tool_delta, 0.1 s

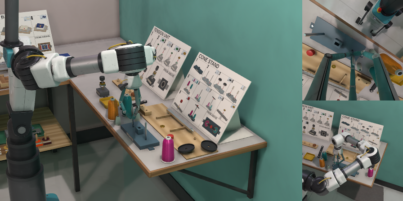R -81 968 1957, 0 100 0, -46 0 89, 4, tips 0 -6 199, 8 5 199, -8 5 199. Base. Camera 1037, 0 41 91, 100 0 0

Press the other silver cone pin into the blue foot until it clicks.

R499499504500500500496t500505498i492496497m508496497 B500500500
